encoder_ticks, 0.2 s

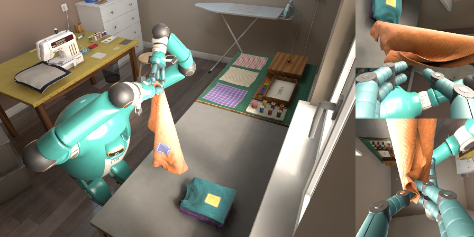R joints 157 68 -88 84 -8 65 46, 408 21 569, -15 89 -42, -99 -16 1, 0, tips 0 -6 146, 12 4 148, -12 5 147. L joints 125 68 -20 107 -57 100 15, 348 99 505, 23 -63 -74, 16 -72 67, 26, tips 0 22 145, 12 -21 147, -12 -21 147. Torso joints 390. Base. Camera 905 -628 1066, -42 66 -62, 86 50 -5
3836,2826,1048,3004,1957,2791,2571,0,0,-6,146,12,4,148,-12,5,147,3472,2827,1815,3261,1400,3189,2223,26,0,22,145,12,-21,147,-12,-21,147,390,0,0,2048

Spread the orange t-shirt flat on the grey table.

3836,2826,1048,3004,1957,2791,2571,0,0,18,132,12,-17,136,-12,-14,137,3472,2827,1815,3261,1400,3189,2223,33,0,26,145,12,-24,147,-12,-24,147,390,0,0,2048
